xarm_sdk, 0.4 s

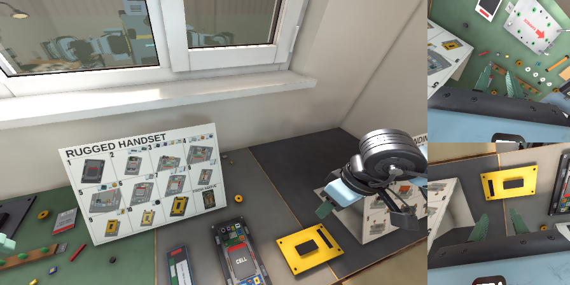R 364 -320 135, 0 0 -100, -33 94 0, 47. L 293 427 175, -2 -1 -100, -57 82 0, 34. Base. Head -3 41. Camera 191 -4 535, 75 -4 -66, -5 -100 0
right.set_servo_cartesian([363.6, -320.4, 135.2, 179.8, 0.0, -160.6])
right.set_gripper_position(365)
left.set_servo_cartesian([292.6, 427.4, 175.1, -180.0, -1.4, -145.3])
left.set_gripper_position(263)
base.move(0.0, 0.0, 0.0)
head.move(-2.9, 41.2)

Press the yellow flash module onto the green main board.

right.set_servo_cartesian([363.5, -320.4, 135.3, 179.9, 0.0, -160.6])
left.set_servo_cartesian([275.9, 460.2, 87.7, -179.9, 0.2, -142.8])
left.set_gripper_position(286)
